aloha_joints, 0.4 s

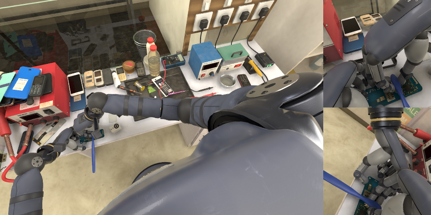R joints 28 8 -54 88 38 -64 -14, 449 91 20, -3 0 -100, 39 92 -2, 8, tips 15 35 124, 24 57 125, 6 58 125, -10 43 56, -22 41 51. L joints 1 25 -18 100 50 -54 3, 453 128 -3, -14 -45 -88, -95 31 0, 22, tips 17 -21 107, 17 -71 108, 6 -46 62, -10 -43 56, -22 -42 51. Torso joints 730. Base. Head -35 62. Camera 102 -37 661, 38 -27 -89, -58 -82 0
[0.010, 0.437, -0.308, 1.743, 0.871, -0.943, 0.059, 0.23, 0.017, -0.021, 0.107, 0.017, -0.071, 0.108, 0.006, -0.046, 0.062, -0.010, -0.043, 0.056, -0.022, -0.042, 0.051, 0.497, 0.135, -0.940, 1.532, 0.657, -1.117, -0.251, 0.08, 0.015, 0.035, 0.124, 0.024, 0.057, 0.125, 0.006, 0.058, 0.125, -0.010, 0.043, 0.056, -0.022, 0.041, 0.051, 0.730, 0.000, 0.000, 0.000, -0.616, 1.089]

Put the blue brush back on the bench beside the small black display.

[0.012, 0.436, -0.309, 1.738, 0.873, -0.942, 0.056, 0.08, 0.017, -0.031, 0.104, 0.019, -0.061, 0.105, 0.006, -0.045, 0.063, -0.010, -0.043, 0.057, -0.022, -0.042, 0.051, 0.498, 0.138, -0.940, 1.527, 0.663, -1.118, -0.256, 0.00, 0.018, 0.053, 0.118, 0.022, 0.048, 0.122, 0.006, 0.051, 0.123, -0.010, 0.042, 0.056, -0.021, 0.041, 0.051, 0.729, 0.000, 0.000, 0.000, -0.616, 1.088]
